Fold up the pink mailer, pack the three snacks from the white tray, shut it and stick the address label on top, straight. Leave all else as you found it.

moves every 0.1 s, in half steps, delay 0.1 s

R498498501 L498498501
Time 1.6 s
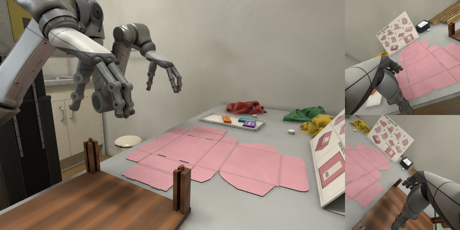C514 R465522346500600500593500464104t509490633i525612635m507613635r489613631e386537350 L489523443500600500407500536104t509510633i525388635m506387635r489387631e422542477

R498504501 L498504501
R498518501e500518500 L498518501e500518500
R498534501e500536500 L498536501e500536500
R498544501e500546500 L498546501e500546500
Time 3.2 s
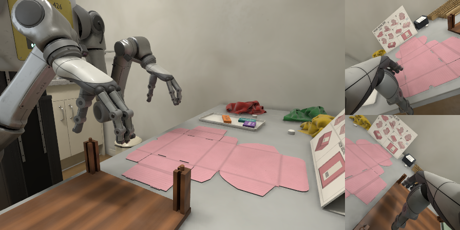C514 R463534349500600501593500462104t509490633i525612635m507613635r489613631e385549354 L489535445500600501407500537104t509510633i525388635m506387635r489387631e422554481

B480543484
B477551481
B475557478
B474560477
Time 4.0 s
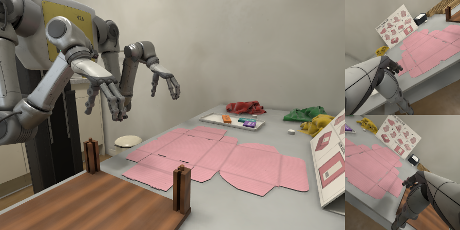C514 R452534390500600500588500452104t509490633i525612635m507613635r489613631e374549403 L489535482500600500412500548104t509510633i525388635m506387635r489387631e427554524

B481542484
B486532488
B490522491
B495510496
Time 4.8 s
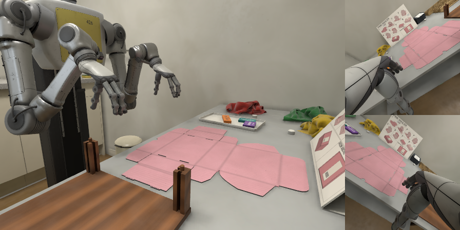C514 R449534402500600500586500448104t509490633i525612635m507613635r489613631e372549419 L490535493500600500414500552104t509510633i525388635m506387635r489387631e430554538

hold
hold
hold
hold
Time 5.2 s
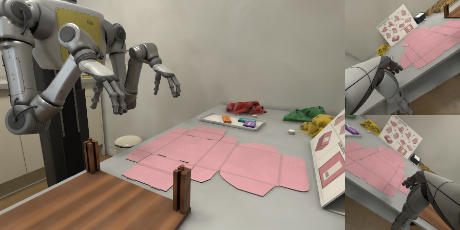C514 R449534402500600500586500448104t509490633i525612635m507613635r489613631e372549419 L490535493500600500414500552104t509510633i525388635m506387635r489387631e430554538

R507498503500498500500
R529498507497490499500e511490478
R563498515494476499500e521478449
R595502522492464498500e532462422
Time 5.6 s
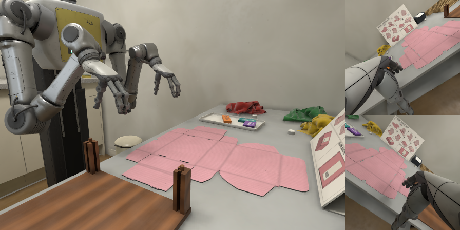C514 R456534404500600498589499455104t509490633i525612635m507613635r489613631e375547414 L490535493500600500414500552104t509510633i525388635m506387635r489387631e430554538

R615512526491458501500e543444403
R621524524493454505500e547424385
R615534508496456508500e549402377
R602542479499466513500e547382373
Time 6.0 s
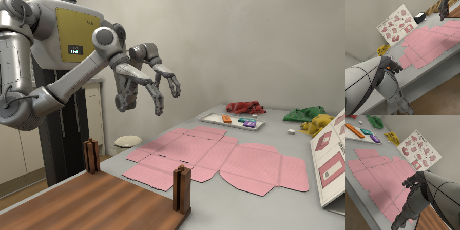C514 R480539407496600492599502485104t509490633i525612635m507613635r489613631e385532392 L490535493500600500414500552104t509510633i525388635m506387635r489387631e430554538

R581542442503480515500e538366379
R563532401506496513500e526358390
R546510369510510508500e513356406
R531486350511520502500e504362422
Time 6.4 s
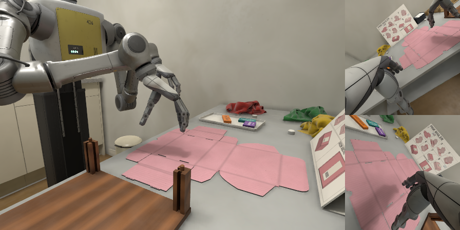C514 R495546389485599494599514491104t509490633i525612635m507613635r489613631e392503369 L490535493500600500414500552104t509510633i525388635m506387635r489387631e430554538

R519468351511524498500e495378440
R509460368508524494500e492398457
R504460396505520494500e491426472
R500472440504514495500e495460486
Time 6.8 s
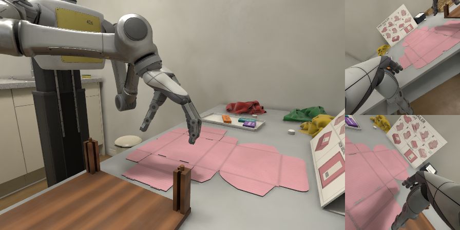C514 R497539362487599503596514477104t509490633i525612635m506613635r489613631e391481359 L490535493500600500414500552104t509510633i525388635m506387635r489387631e430554538

R500486478
R499496496499502498500
R499498503
hold
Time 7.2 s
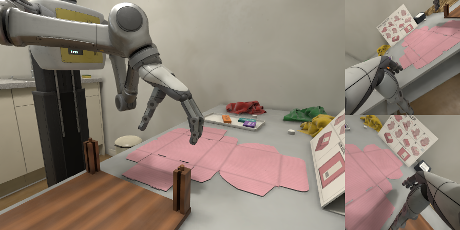C514 R498538359488599504596512474104t509490633i525612635m507613635r489613631e390479358 L490535493500600500414500552104t509510633i525388635m506387635r489387631e430554538

hold
hold
R499496506
hold
hold
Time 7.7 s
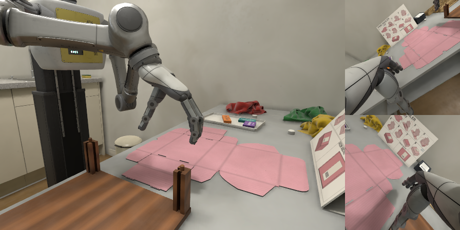C514 R498538359488599503596512474104t509490633i525612635m507613635r489613631e390479358 L490535493500600500414500552104t509510633i525388635m506387635r489387631e430554538

hold
Lt500497501i500497499m500499500
Lt503477505i501486494m500491499r500497499
Lt510438501i503471483m499476495r498485495
Lt516409482i503466476m499461485r495472488
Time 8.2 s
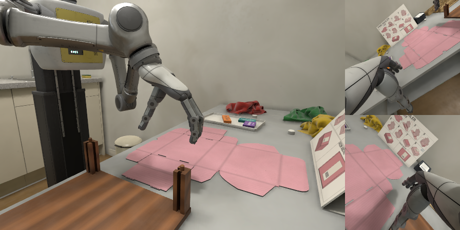C514 R498538359488599503596512474104t509490633i525612635m507613635r489613631e390479358 L490535493500600500414500552093t513483638i526372628m506375634r488381630e430554538

Lt516418468i503471475m498465482r494466480
Lt512446466i502485485m499476483r495479485
Lt506477480m499488489r497490491
Lt502493493i500499498m500494494r499495494
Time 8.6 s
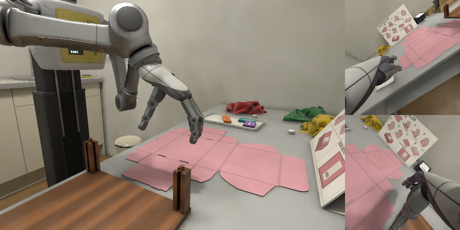C514 R498538359488599503596512474104t509490633i525612635m507613635r489613631e390479358 L490535493500600500414500552040t530398604i529346606m505337613r482348611e430554538

Lt500499499r499495494
L500498500500502500500t500499499r500497496
L507496485501508497500e515496504
L518496459502520492500e535494512
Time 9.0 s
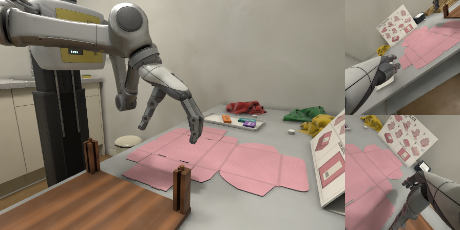C514 R498538359488599503596512474104t509490633i525612635m507613635r489613631e390479358 L491535492501600500416500554040t530396602i529345604m505334610r481344605e431553538

L527496430503536486500e562490520
L533496407502550482500e587482528
L533502390503558483500e608470533
L530514385505564487500e625456538
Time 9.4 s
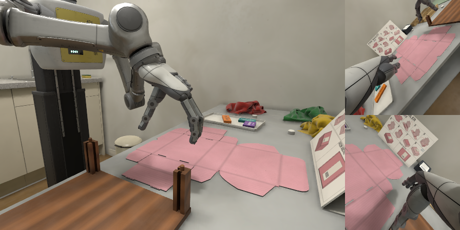C514 R498538359488599503596512474104t509490633i525612635m507613635r489613631e390479359 L497535473512599502438506578040t530396601i529345604m505334610r481344605e448549543

L530530392508566490500e637438544
L535544410509562496500e643420550
L547552438509552503500e640402552
L566552472510538510500e632386555
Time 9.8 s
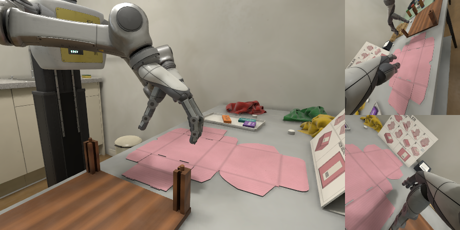C514 R498538359488599503596512474104t509490633i525612635m507613635r489613631e390479358 L505543454517598505477499597040t530396601i529345604m505334610r481344605e478533552

L585544504509524516500e618374555
L605528532505510518500e601368555
L619508549500498517500e582370553
L622488557496488515500e563380549
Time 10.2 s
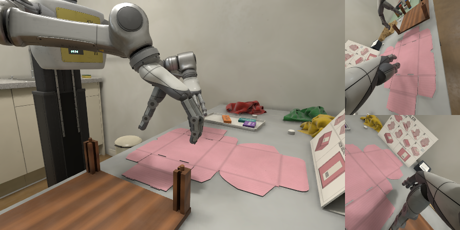C514 R498538359488599503596512474104t509490633i525612635m507613635r489613631e390479358 L525550458507599510488491599040t530396601i529345604m505334610r481344605e499507563

L615474562494482512500e546394542
L599468556493480507500e530414533
L574470544493484505500e519436524
L544478528495490503500e511462512
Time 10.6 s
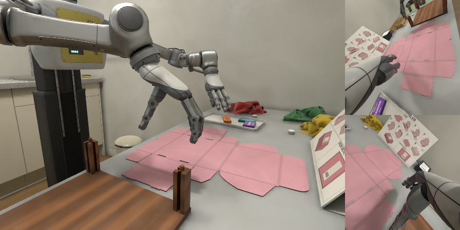C514 R498538359488599503596512474104t509490633i525612635m507613635r489613631e390479358 L546545469499600506477494597040t530396601i529345604m505334610r481344605e507488571

L518488512
L504496502499498498500
hold
hold
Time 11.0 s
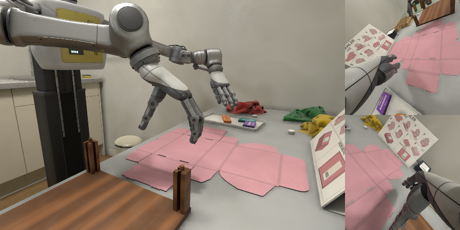C514 R498538359488599503596512474104t509490633i525612635m507613635r489613631e390479358 L549544470499600505475495597040t530396601i529345604m505334610r481344605e507486572

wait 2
L496496501
hold
L497496502
hold
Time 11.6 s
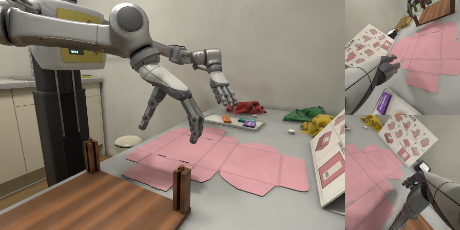C514 R498538359488599503596512474104t509490633i525612635m507613635r489613631e390479358 L548544470499600505475495597040t530396601i529345604m505334610r481344605e507486572

hold
R496538501t500501500i500499500m500499500r500499500 L496538501
R494578502t501504501i500496501m500495500r500496500 L494578502
R492600503t501507500i500493500m500492500r500492500 L494600502
R494594502t501509500i500491500m500490500r500490500 L494596502
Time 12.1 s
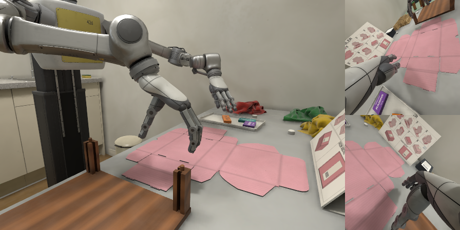C514 R497548359488599503596513474100t509493634i525609636m506609635r489610631e390486361 L548554470498600505475495597040t530396601i529345604m505334610r481344605e505492571

R494582502t502510500i500490500m500495500r500490500 L493584500
R494566502t501504500i500496500m500495500r500495500 L494564502
R496548501t500502500m500499500r500497500e510522515 L497546502
R497532502t500510500i500496500m500496500 L498532501
